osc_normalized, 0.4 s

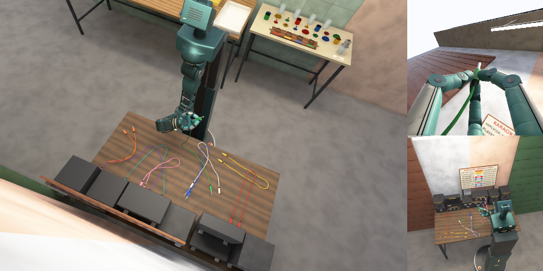R 317 140 467, 4 65 76, 68 -57 45, 8, tips 0 -11 151, 11 7 152, -10 6 151. Base. Camera 870 305 1374, -47 -10 -88, -39 91 11

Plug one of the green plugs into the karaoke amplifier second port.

[0.094, -0.161, -0.388, -0.022, 0.051, -0.448, 0.80, 0.000, 0.000, 0.000, 0.000, 0.000, 0.000, 0.000, 0.000, 0.000, 0.000, 0.000, 0.000]
